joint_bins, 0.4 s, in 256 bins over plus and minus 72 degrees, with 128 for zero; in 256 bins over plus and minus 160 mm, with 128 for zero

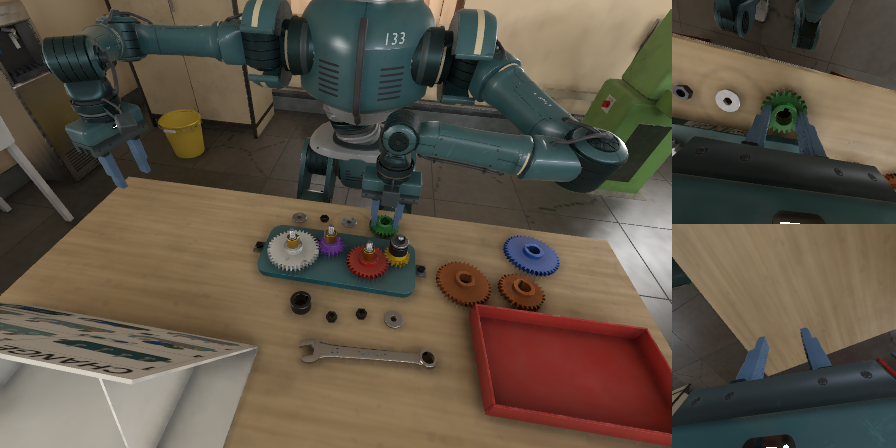R joints 88 85 -78 114 -86 99 -47, 365 -410 121, -1 0 -100, 97 -25 -1, 46. L joints 76 35 -88 131 -102 93 -85, 298 92 22, 0 0 -100, 1 100 0, 35. Torso joints 356. Base. Camera 822 56 502, -71 -10 -69, -16 99 3

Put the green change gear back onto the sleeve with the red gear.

128 128 128 128 128 128 128 106 131 128 131 129 133 130 129 58 128 128 128 128
